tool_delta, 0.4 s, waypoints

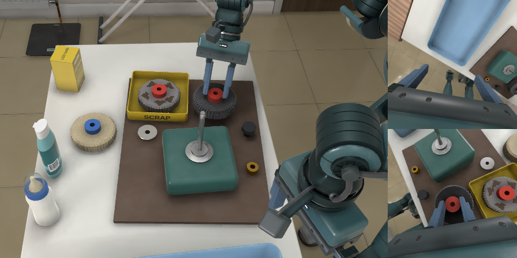R 83 725 726, -12 85 -51, -97 0 23, 34. L 169 551 278, 0 100 0, -42 0 91, 110. Base. Camera 804, 3 76 64, 100 -5 0

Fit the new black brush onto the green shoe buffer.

R594501426496500506496 L500500500 B500500500
